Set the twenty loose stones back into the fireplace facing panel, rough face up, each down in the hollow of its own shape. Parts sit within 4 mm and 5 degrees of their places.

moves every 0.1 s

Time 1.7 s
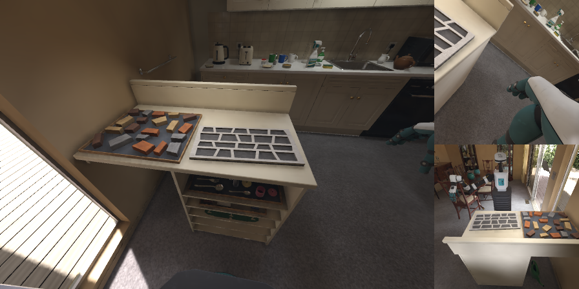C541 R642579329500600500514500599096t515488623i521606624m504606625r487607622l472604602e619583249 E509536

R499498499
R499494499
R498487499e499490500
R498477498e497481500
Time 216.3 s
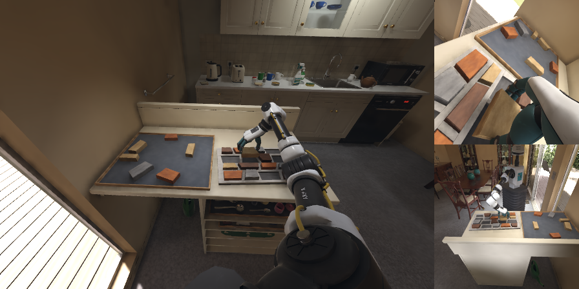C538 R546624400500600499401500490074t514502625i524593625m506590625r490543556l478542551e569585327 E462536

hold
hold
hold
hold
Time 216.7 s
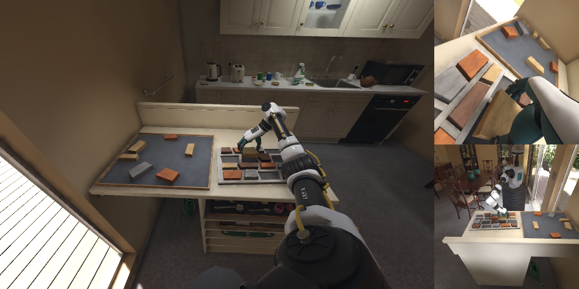C538 R546624400500600499401500490074t514502625i524593625m506590625r490543556l478542551e568585328 E462536

R503501499
R506506500500501500500
R506512499
R504515498
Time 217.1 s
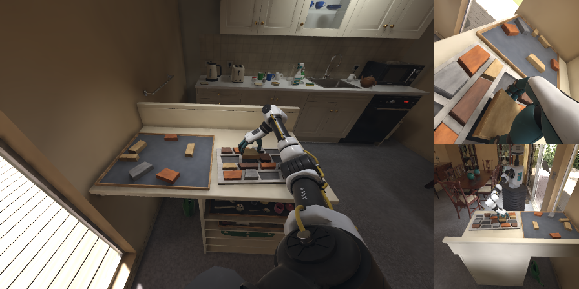C538 R548628401500600499400500491074t514502625i524593625m506590625r490543556l478542551e568586328 E462536

R502514498t505547492i498474499
R500511498
R499508498
R499507497
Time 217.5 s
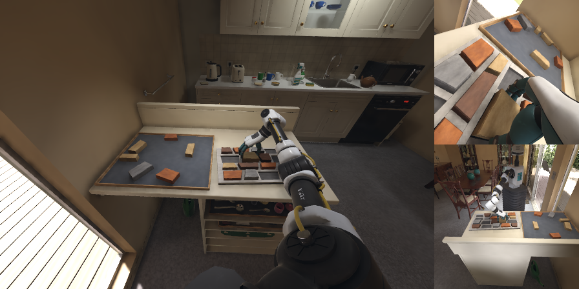C538 R548634401500600499400500491074t516502625i523593625m506589625r490543556l478542551e566587328 E462536

R500505497
R500504497
R500502497
hold
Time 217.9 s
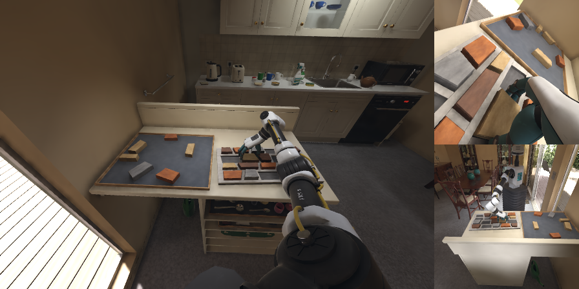C538 R548636401500600499400500491074t515502625i523593625m506589625r490543556l478542551e565588328 E462536

Rt502547491m500477496
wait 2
R500498497t501524499i500487501m500488499
Rt501500500i500499500m500499500
Rt500498500i500502500m500502500
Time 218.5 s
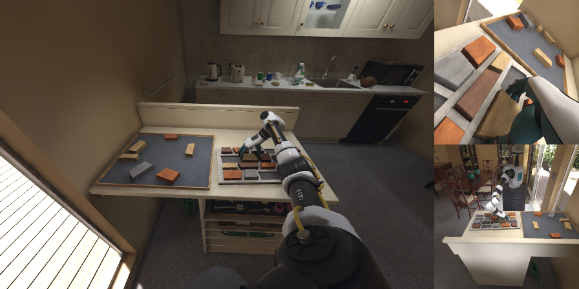C538 R548636401500600499400500491077t515500624i523594625m506590625r490543556l478542551e566588328 E462536

Rt500496500i500504500m500504500
Rt500496500i500505500m500508500r500499502l500499501
Rt500496500r500496504l501498504
Rt500496500i501500500m500504500r500499505l500499503
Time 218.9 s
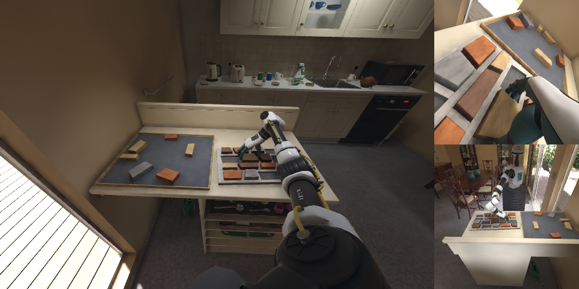C538 R548636401500600499400500491087t515497625i523599625m506598625r490541558l478541553e566588328 E462536

Rt500496500i500499500r500499503l501498505
R500496498r500501505l500500503
R500493498t500496499l500500503
R500486497l500500502
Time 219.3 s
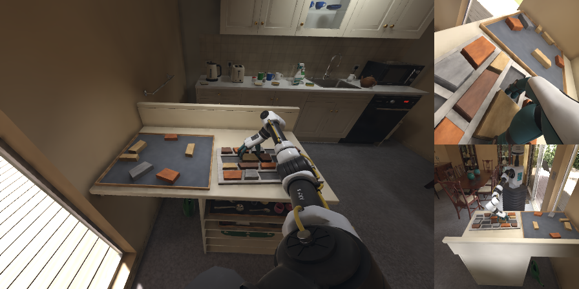C538 R548635401500600499400500491087t516496625i523598625m506598625r490541564l478540557e565588328 E462536

R500478497t499497498r500500502
R492475502501504500500t499494498i500502500m500502500
R476477511500510500500t500497499l501500501
R463482518500515500500t500500501r500499501
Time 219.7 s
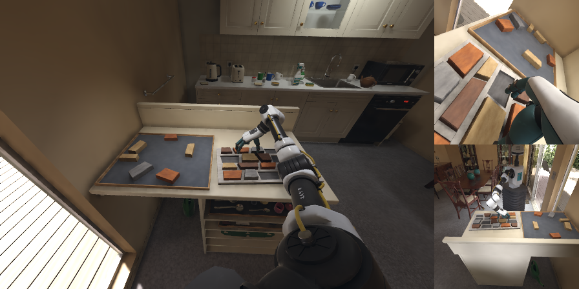C538 R543627404500600499400500499094t515491623i523600625m506600625r490541565l478540559e565586329 E462536

R456487521500517500500
R465491516501514499500l500499501
R482495507
R496497500501502500500t500501500
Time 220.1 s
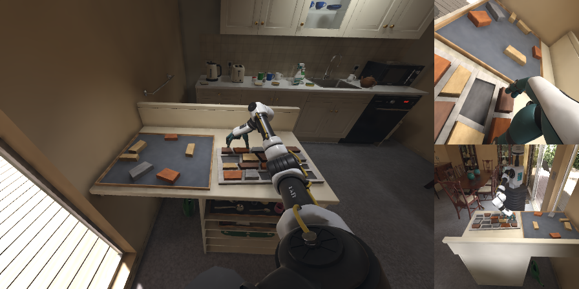C538 R532624410501600500401501515092t515493625i523600625m506600625r490540566l478539560e558588331 E462536

hold
hold
R500498498
hold
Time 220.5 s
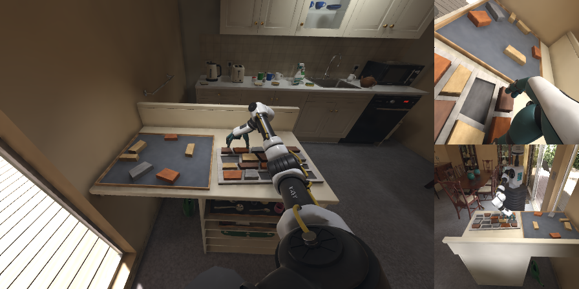C538 R532624410500600500401500515091t515494624i523600625m506600625r490540566l478539560e557588331 E462536

B502500502
B507499506
B515499513
B524499521
